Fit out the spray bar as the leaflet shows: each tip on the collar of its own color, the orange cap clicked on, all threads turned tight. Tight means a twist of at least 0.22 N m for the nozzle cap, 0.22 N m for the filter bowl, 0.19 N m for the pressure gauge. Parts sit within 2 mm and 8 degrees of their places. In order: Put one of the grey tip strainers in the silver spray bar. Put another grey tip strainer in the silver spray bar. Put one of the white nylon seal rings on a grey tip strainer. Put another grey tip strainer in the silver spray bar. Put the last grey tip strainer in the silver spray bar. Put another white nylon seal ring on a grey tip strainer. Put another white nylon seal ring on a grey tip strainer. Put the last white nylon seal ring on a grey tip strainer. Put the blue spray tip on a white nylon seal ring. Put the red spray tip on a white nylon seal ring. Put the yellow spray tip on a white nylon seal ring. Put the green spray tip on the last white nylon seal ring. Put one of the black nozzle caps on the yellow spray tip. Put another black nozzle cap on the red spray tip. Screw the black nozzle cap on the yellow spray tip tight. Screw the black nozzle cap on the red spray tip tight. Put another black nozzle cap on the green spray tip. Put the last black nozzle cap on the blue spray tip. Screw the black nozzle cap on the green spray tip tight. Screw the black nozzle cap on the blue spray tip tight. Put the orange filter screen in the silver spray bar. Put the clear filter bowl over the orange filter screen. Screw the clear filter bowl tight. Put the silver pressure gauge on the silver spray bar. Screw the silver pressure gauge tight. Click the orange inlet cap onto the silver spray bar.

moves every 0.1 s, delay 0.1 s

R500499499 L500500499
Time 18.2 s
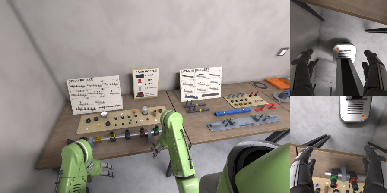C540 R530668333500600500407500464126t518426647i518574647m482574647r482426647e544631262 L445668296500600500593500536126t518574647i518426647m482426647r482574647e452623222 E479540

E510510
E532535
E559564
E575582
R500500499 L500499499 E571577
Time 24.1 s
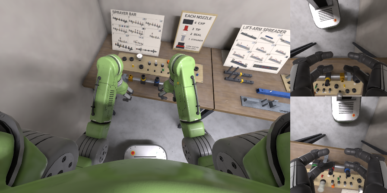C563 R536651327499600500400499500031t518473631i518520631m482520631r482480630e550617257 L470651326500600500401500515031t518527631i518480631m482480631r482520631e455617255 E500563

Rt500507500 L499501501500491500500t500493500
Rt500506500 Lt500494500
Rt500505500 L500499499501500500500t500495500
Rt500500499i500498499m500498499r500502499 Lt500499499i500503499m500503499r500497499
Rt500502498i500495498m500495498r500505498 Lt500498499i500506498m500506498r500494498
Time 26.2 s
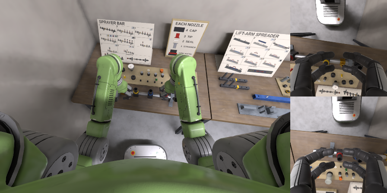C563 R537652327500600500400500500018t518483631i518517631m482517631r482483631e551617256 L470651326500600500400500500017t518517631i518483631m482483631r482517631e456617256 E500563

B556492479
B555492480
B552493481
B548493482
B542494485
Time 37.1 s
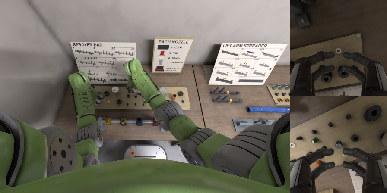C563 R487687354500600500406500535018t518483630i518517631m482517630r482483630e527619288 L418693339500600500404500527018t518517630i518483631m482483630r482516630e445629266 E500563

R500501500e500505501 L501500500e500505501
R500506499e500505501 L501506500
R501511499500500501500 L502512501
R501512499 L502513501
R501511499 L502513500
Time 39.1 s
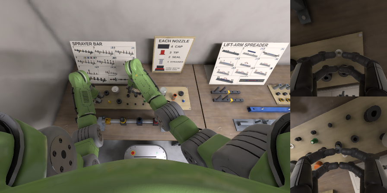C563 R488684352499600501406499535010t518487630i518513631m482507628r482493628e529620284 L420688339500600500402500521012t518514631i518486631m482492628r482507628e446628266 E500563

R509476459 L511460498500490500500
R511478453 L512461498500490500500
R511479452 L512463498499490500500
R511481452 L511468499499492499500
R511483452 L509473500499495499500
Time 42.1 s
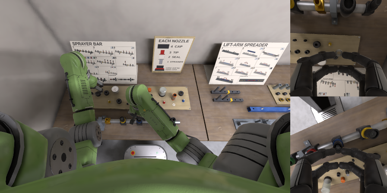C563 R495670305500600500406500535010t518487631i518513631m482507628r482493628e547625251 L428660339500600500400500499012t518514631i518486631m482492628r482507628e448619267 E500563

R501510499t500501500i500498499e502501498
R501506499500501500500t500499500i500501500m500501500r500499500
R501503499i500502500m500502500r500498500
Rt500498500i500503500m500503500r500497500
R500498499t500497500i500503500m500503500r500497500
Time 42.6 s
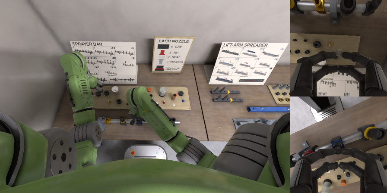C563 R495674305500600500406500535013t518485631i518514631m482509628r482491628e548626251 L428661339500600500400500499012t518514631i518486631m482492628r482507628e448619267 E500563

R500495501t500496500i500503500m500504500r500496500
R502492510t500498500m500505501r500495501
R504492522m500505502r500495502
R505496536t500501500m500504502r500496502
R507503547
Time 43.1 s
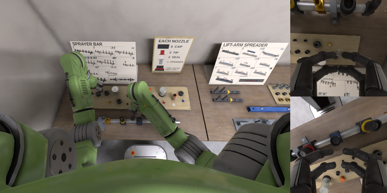C563 R496671314500600499406500535019t518482631i518517631m482515629r482485629e544624256 L428661339500600500400500499012t518514631i518486631m482492628r482507628e448619267 E500563

R507508552m500502501
R507512552r500499501
R508514551
R508516549 L501499498
R506517543
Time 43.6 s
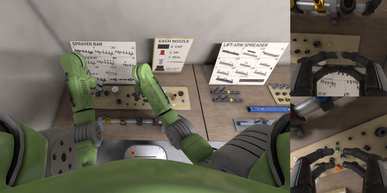C563 R500678342500600498406501535018t518483631i518517631m482517630r482483631e536623275 L428661339500600500400500499012t518514631i518486631m482492628r482507628e448619267 E500563

R505518537
R504517526
R503514515
R502508505
R501503500
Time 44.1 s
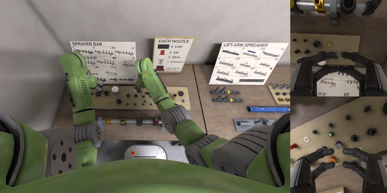C563 R501686354500600499406500535018t518483631i518517631m482517630r482483631e534622284 L428661338500600500400500499012t518514631i518486631m482492628r482507628e448619266 E500563

hold
hold
hold
hold
R500506499
R500512499
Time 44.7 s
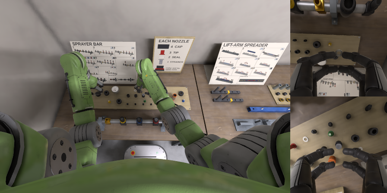C563 R501687354500600500406500535018t518483631i518517631m482517630r482483631e534623284 L428661339500600500400500499012t518514631i518486631m482492628r482507628e448619267 E500563

R500513499
R500510499
R501508498
R501504499t500503500i500497500m500498500r500503500
Rt500505500i500495500m500495500r500505500
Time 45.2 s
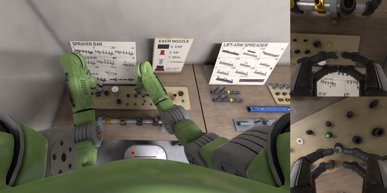C563 R501693354500600500406500535018t518483631i518517631m482517630r482483631e534624285 L428661338500600500400500499012t518514631i518486631m482492628r482507628e448619267 E500563

R501500499t500505500i500495500r500505500
Rt500504500i500495500m500495500r500505500
Rt500500499i500497498m500499499r500501499
Rt500502497i500494496m500497497r500503497
R501500499m500498498r500503497
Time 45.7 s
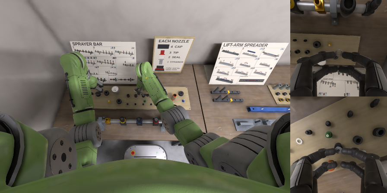C563 R501693355500600500406500535011t518486631i518513631m482511630r482489630e534624285 L428661339500600500400500499012t518514631i518486631m482492628r482507628e448619267 E500563

R500496499t500504498i500494498m500497499r500504499
R500491499
R501486499r500502500
R502482497i500494497
R509479491
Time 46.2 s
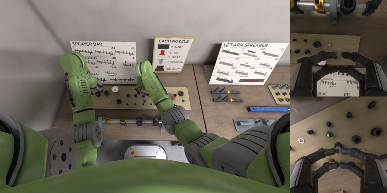C563 R501689354500600500406500535010t518487631i518513631m482509628r482493628e534623284 L428661338500600500400500499012t518514631i518486631m482492628r482507628e448619266 E500563

R517479484
R527479474500500500500
R534479466
R538481462
R539483461
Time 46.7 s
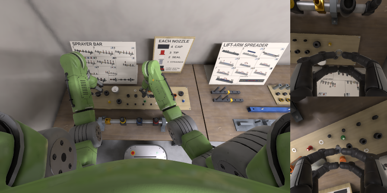C563 R511678344499600501406499535010t518487631i518513631m482509628r482493628e541625272 L428661338500600500400500499012t518514631i518486631m482492628r482507628e448619266 E500563

R539485460
R539486461
R539487461
R539488461
R537490463
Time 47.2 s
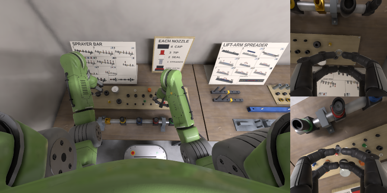C563 R531670324499600501406498535010t518487631i518513631m482509628r482493628e551624251 L428661339500600500400500499012t518514631i518486631m482492628r482507628e447619267 E500563

R533492467
R525495474
R517498482e500490481 Le500501500
R509499490 Lt500496497i500505498
hold
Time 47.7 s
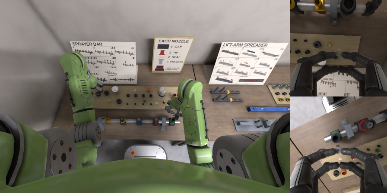C563 R546667310499600501406499535010t518487631i518513631m482509628r482493628e553620234 L428661339500600500400500499012t518514631i518486631m482492628r482507628e447620268 E500563

hold
hold
R501500499
hold
hold
hold
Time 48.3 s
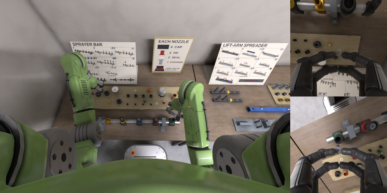C563 R547667309500600500406500535010t518487631i518513631m482509628r482493628e553620233 L428661339500600500400500499012t518514630i518486631m482492628r482507628e447620267 E500563

R497499494
R494499489e502505492
R494500488e503507492 Le500497500
R496503491
R498507496
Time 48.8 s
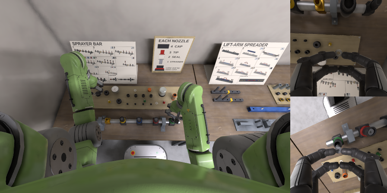C563 R545667305500600500406500535010t518487631i518513631m482509628r482493628e554621230 L428660339500600500400500499012t518514630i518486631m482492628r482507628e448619267 E500563

R499511498 Lt500497499i500507497
R500513499
R500513499t500502499i500495497
R500510499t500501500i500498499
R500506499t500499500i500501500m500501500r500499500
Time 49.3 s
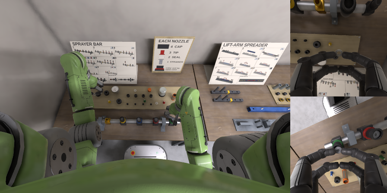C563 R545673305500600500406500535010t518486631i518513631m482509628r482493628e554624229 L428661339500600500400500499012t518514631i518486631m482492628r482507628e447619267 E500563

Rt500499500i500502500m500502500r500498500
Rt500498500i500503500m500503500r500497500 L502499498
R500498499t500497500i500504500m500503500r500497500 L510499497
R500495502501500500500t500496500i500504500m500504500r500496500 L521500496
R498493513503505499500t500498500i500502500m500504501r500494501 L536502492
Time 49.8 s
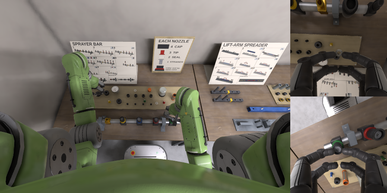C563 R545673305500600500406500535018t518483631i518517631m482512628r482490628e555624229 L432661338500600500400500499012t518514631i518486631m482492628r482507628e449619266 E500563

R495493525505512498500m500504502r500494502 L548505488
R488500536509522495500t500501500m500503502 L552508483
R480509544512530492500r500497501 L551510479
R474518545513535489500m500502501 L547512473499501499500
R472524541513536488500 L542513467
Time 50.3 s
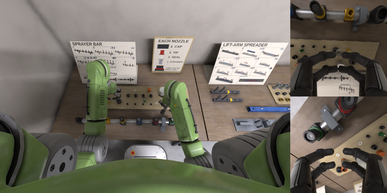C563 R537676325515598513430501571018t518483631i518518631m482516630r482484630e552631246 L458665329499600500400499500012t518514631i518486631m482492628r482507628e454624255 E500563

R473527535511532488500 L532514463
R477528528508526489500 L522513461
R484525518505517493500 L512511466
R491519509503510496500 L506508474
R497511502 L502504485
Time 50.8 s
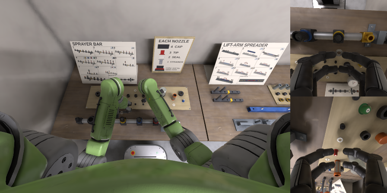C563 R528689338538592513465501594018t518483631i518518631m482517631r482483630e543634263 L469671312499600500400499500012t518514631i518486631m482492628r482507628e452628239 E500563

R500504500501501500500
L501500499
hold
R501499499
hold
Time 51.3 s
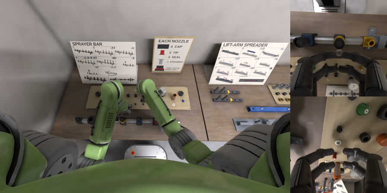C563 R527690338538591514466500594018t518483631i518518631m482517631r482483630e542634263 L469672310500600500400500500012t518514631i518486631m482492628r482507628e452629238 E500563

hold
hold
R500506499 L500501492
R500513499 L500502487
R500514498 L500503487
R500512499501500500500 L500503491
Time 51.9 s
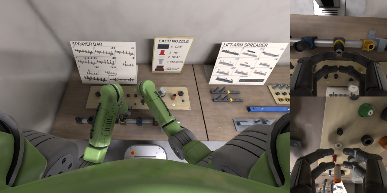C563 R527694338538591514466500594018t518483631i518518631m482517631r482483630e542635263 L469673307500600500400500500012t518514631i518486631m482492628r482507628e451629234 E500563

R500509499 L500503495
R500504499t500503500i500497500m500497500r500502501 L501502497t500497498i500505497
R501501499t500505500i500494500m500495500r500505501 L501501499t500499499i500502499
Rt500505500m500495500r500505500 L500500499500501500500t500501500i500499500m500499500r500501500
Rt500504500i500495500m500495500r500505500 Lt500502500i500498500m500498500r500502500
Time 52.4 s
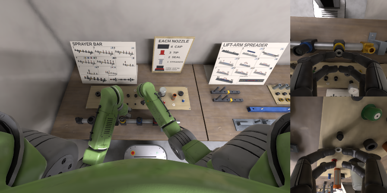C563 R527697338538591514466499594012t518486631i518514631m482513631r482487631e542636263 L469674306500600500400500501012t518515631i518486631m482492628r482507628e450629233 E500563

Rt500500499i500497499m500498499r500502499 Lt500502500i500497500m500497500r500503500
Rt500502497i500494496m500496497r500504497 L501498499t500503500i500497500m500494501r500507501
R501501499 L501496500m500494502r500507502
R500497499t500505498i500493497m500496498r500504498 Lt500501500m500495502r500506502
R500491498500499500500t500504499i500494498m500498500r500502500 L501498501500499500500
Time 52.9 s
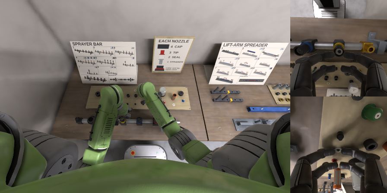C563 R527696338538591514466500594012t518486630i518514630m482508628r482492628e542636263 L469673306500600500400500501018t518518631i518483631m482485630r482515629e450629234 E500563

R499483493500494500500i500496499m500501501r500500501 L503496510t500499500m500498501r500502501
R498476486500486500500r500499501 L506495523
R496471477500474500500t500503498 L510499537
R495468468500463500500i500495497 L513505546
R494467462500457499500m500499500e533492451 L514510550
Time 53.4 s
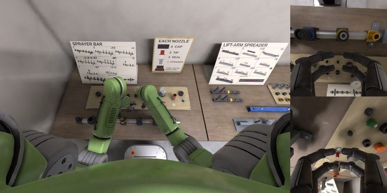C563 R525684329530592527435499576011t518486631i518514631m482509629r482492629e550635249 L473673321500600499400500500018t518517631i518483631m482483630r482516630e455630249 E500563

R493469460500456499500t500503498i500494496r500501499e536488453 L514512551
R493473463500461499500t500504498m500498499e533487461 L513514551502500500500
R494479467500469500500i500493497r500502499 L512516551
R495486475500479500500 L512517550502501500500
R496491483500488500500 L512519549
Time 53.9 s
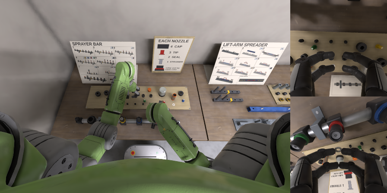C563 R521671312509591541403499523011t518486631i518514631m482508628r482493628e566629231 L479681348499600499400499501018t518517631i518483631m482483630r482516630e461629275 E500563

R497496490499495500500 L511520544
Ri500494497r500499500 L509520538
Rt500503498i500496498m500501501r500498501 L507518527
R499500499500500500500 L504514515
L502508506
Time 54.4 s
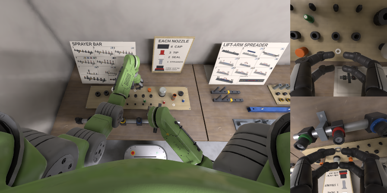C563 R521670309507591540402500518011t518486631i518514631m482508629r482492629e568628229 L484691365499600499400499501018t518517631i518483631m482483630r482516630e465625291 E500563

hold
R500499498
hold
hold
hold
hold
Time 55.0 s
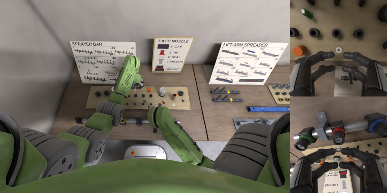C563 R521670310507591540402499518011t518486631i518514631m482508629r482491629e568628229 L484692366499600500400499501018t518517631i518483631m482483630r482516630e465625292 E500563

hold
R499500499 L499500499
L498500499
hold
hold
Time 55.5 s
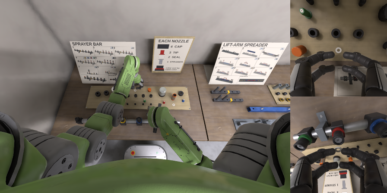C563 R520670310507591540402499518011t518486631i518514631m482508629r482491629e568628229 L483692366500600500400500501018t518517631i518483631m482483630r482516630e465625291 E500563

hold
R498500492 L500506499
R496500486 L500512500
R497501487 L501514500
R498503491 L501512500
R499503495 L500509499
